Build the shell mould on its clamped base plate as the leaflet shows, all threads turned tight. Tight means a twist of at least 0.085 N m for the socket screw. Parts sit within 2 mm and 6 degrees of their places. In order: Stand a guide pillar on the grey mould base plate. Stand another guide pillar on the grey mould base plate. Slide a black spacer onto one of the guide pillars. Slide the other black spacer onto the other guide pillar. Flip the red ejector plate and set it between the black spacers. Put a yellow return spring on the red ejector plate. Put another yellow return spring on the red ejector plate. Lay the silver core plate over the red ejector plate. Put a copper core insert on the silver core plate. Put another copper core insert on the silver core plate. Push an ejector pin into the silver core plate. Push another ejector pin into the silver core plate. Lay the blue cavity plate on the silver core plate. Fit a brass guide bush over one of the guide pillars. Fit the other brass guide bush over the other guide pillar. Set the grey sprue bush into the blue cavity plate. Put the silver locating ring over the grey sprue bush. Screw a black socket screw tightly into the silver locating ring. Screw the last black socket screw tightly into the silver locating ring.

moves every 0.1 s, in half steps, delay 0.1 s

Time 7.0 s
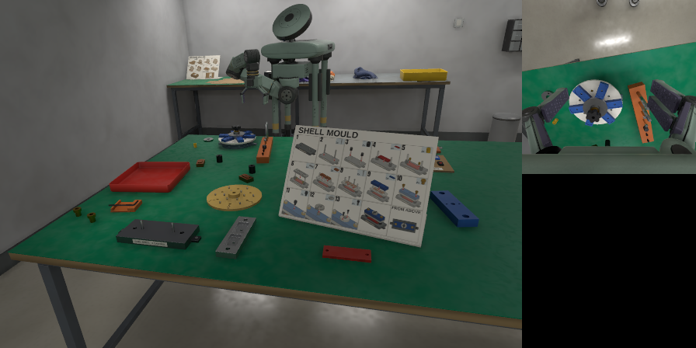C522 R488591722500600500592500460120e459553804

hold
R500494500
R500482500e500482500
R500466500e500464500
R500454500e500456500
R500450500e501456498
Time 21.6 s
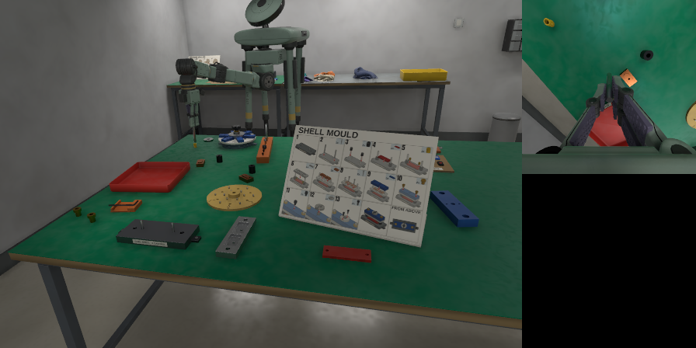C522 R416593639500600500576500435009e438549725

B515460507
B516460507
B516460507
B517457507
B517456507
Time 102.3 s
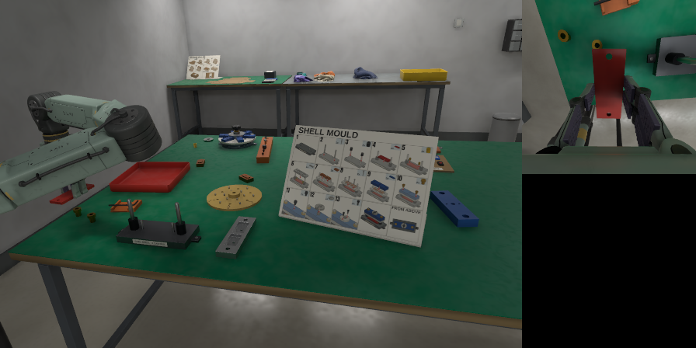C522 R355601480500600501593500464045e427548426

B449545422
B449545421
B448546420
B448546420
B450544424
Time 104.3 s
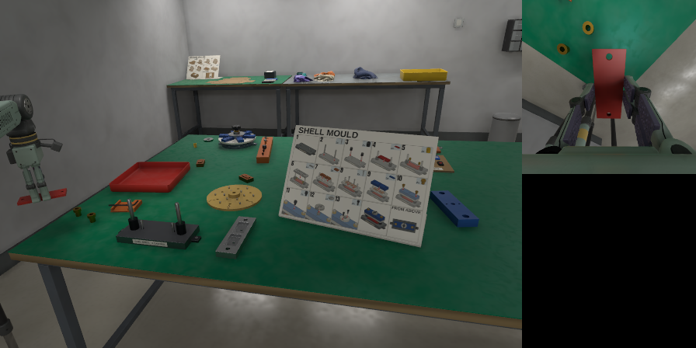C522 R336600478501600500540500408045e348548389

B496512500
B495515500
B494517500
B494520500
B493523500
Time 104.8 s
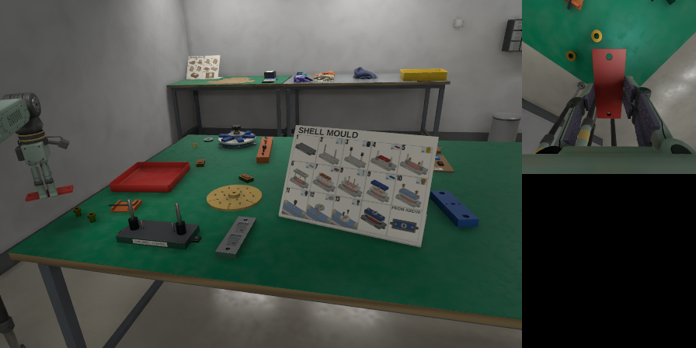C522 R338601485501600500540500408045e350548395

B492525500
B491528500
B491530500
B490532500
B489535501
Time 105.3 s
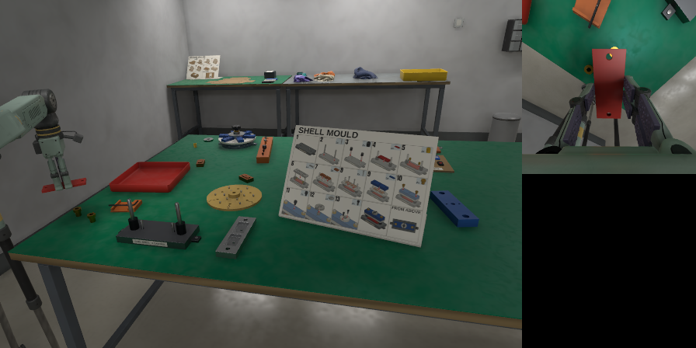C522 R342600499501600500540500408045e354548410

B488537501
B488538500
B488540500
B488541500
B487543500
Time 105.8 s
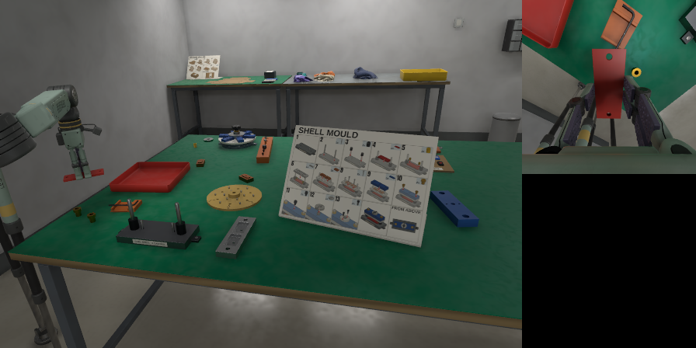C522 R348600519501600500540500408045e360548430

B486544500
B486544501
B486545501
B486546500
B486545500
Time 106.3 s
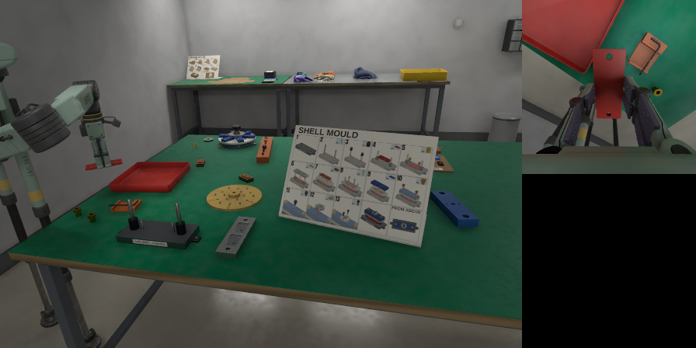C522 R355600544501600500540500409045e367548455

B486544500
B486544500
B486545501
B487543501
B487543500
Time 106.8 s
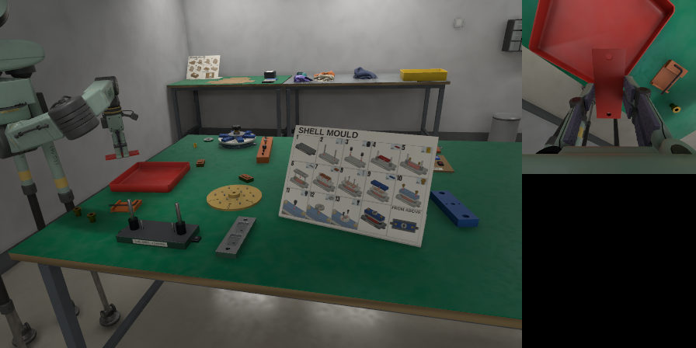C522 R362601569501600500541500409045e374548480

B487542500
B487541500
B488538500
B489536500
B489535501
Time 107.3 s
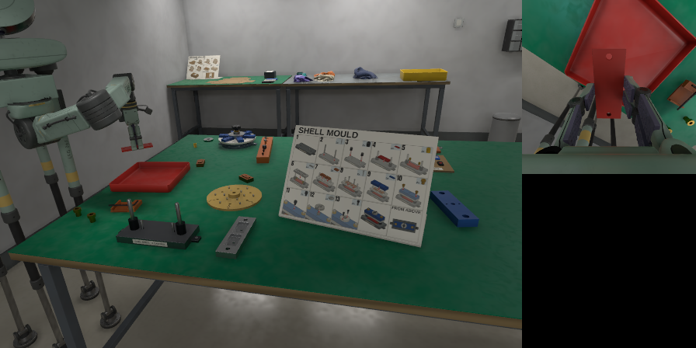C522 R368601592501600500541500409045e381548502

B490533501
B491530500
B491528500
B492526500
B493523500
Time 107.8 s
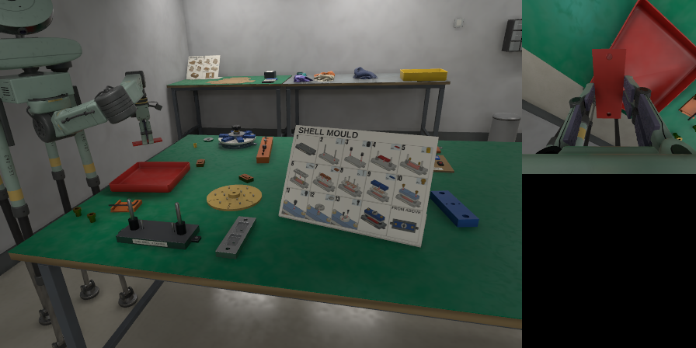C522 R373601609501600500541500409045e386548520

B494520500
B494517500
B495514500
B496512500
B498509500
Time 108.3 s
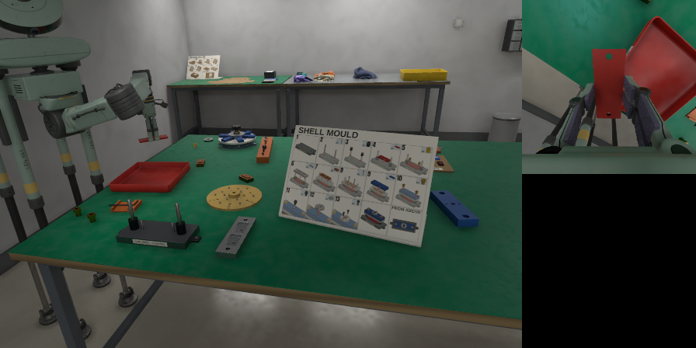C522 R376600620501600500541500409045e389548531

B499505500
hold
hold
R504498484
R511500463500502500500
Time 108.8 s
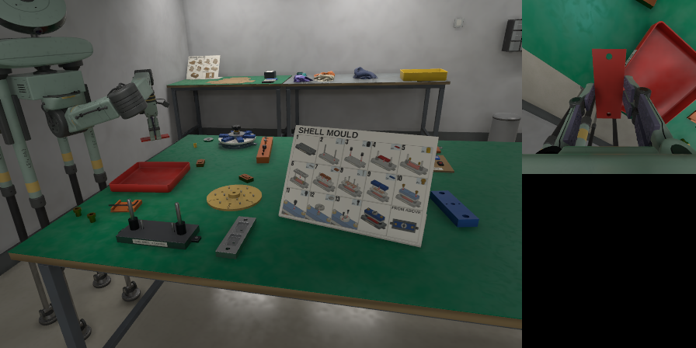C522 R377600622501600500541500409045e390548533

R518500437500504500500
R523498415500506500500
R529498395500510500500
R532498381500514500500e401516393
R534498377498516499500e387500401
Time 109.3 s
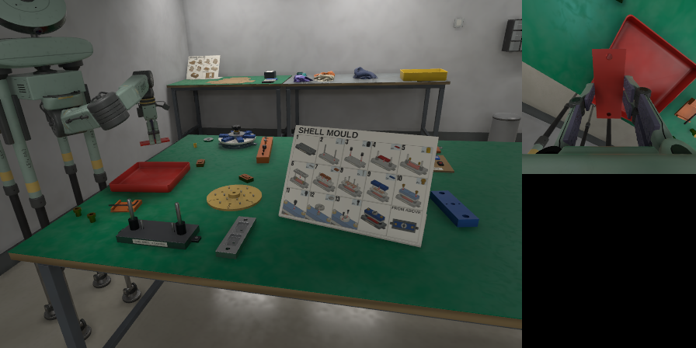C522 R382600603501600501536501407045e377553513

R533498379497516501500e391508416
R535500376497518501500e386492434
R536500374498522499500e383488444
R534498377498522499500
R536498374498522499500e411510468
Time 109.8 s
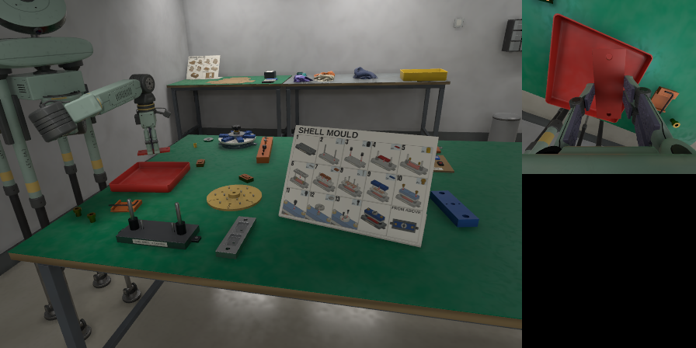C522 R391600570501600501520501402045e346553492

R536500374498522499500e415482481
R533498379498522499500e429478489
R535496376498522499500
R536500378498520499500
R537500377498520499500
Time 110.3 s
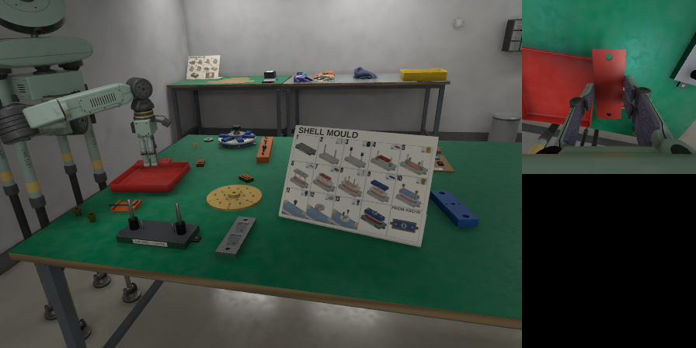C522 R400600536501600501499501400045e324553487

R536498378498520499500
R536498378498518499500
R536500378498516499500
R535500385498512499500
R531500396496510498500
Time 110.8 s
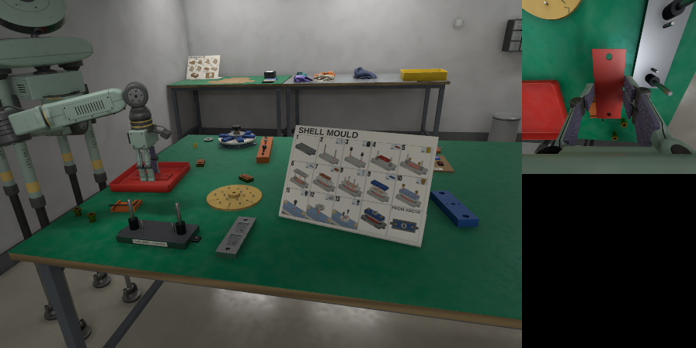C522 R409600502501600501482501402045e320555486

R527500412496506498500
R525500423498504499500
R522500437
R518498450
R514498465
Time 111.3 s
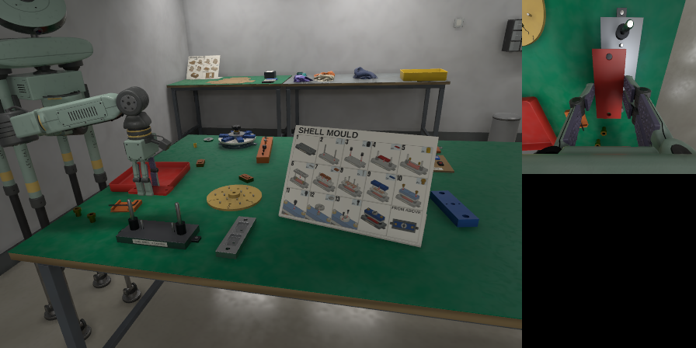C522 R415600478501600500476501403045e325555486

R511500476
R504500488
hold
R502498501
hold
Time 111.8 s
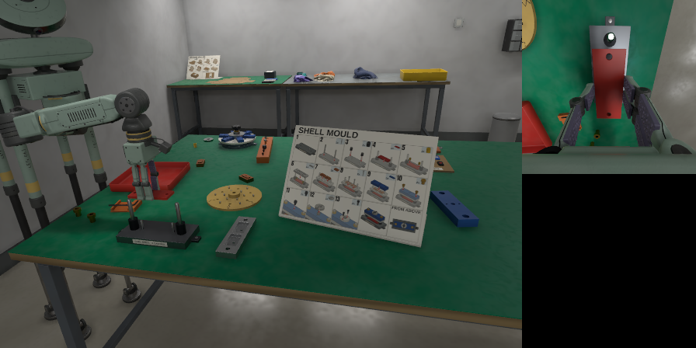C522 R417600472502600499477500403045e328555487

hold
hold
hold
R500516500
R500538500502502501500
R498560499
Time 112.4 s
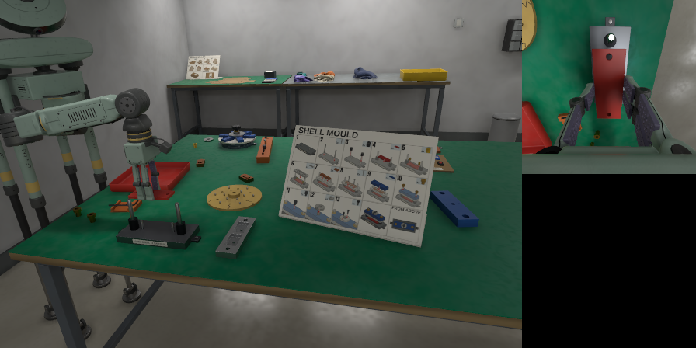C522 R417601472502600499477500403045e328556487

R498574499501502503500
R498570499
R502556501
R500536500
R500522500e494520499
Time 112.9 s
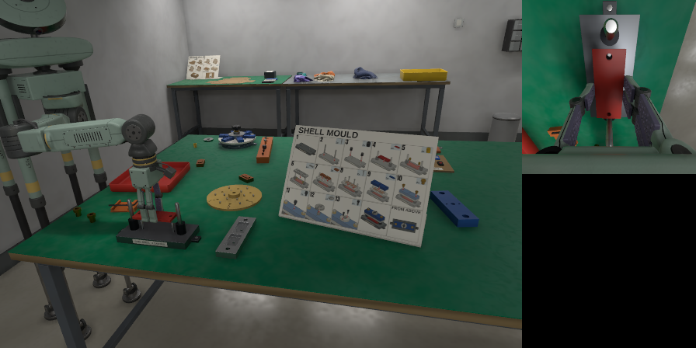C522 R417619472500600500475500403045e328564486

R500510500
hold
hold
R500516500
R500532500
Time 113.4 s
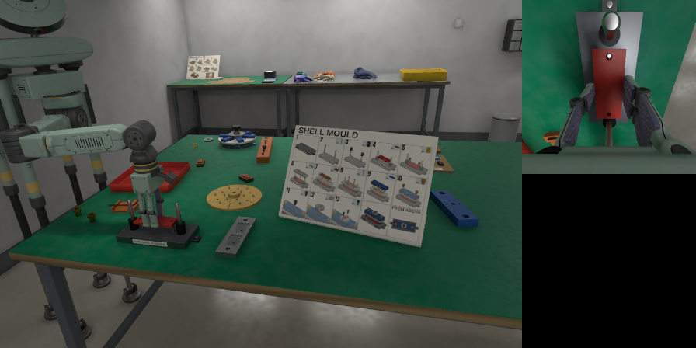C522 R417622472500600500475500403045e328566485

R500536500
R499526502
R499514502
hold
hold
